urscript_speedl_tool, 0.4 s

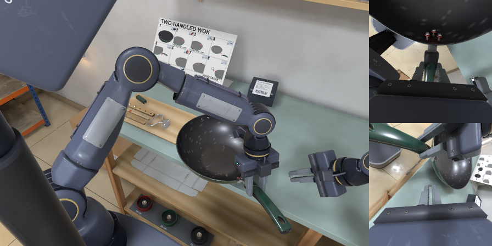R 319 612 449, -50 74 45, -22 -61 76, 7. L 205 637 422, 10 96 -26, 94 0 34, 31. Base. Camera 746, 0 67 74, 100 0 0

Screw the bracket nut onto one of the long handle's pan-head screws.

speedl(in_tool([-0.017, 0.050, 0.010, 0.35, 0.29, -1.00]), a=5) # right
rq_move(245) # right
speedl(in_tool([0.000, 0.000, 0.000, 0.00, 0.00, 0.00]), a=5) # left
rq_move(252) # left
set_base([0.000, 0.000, 0.000])
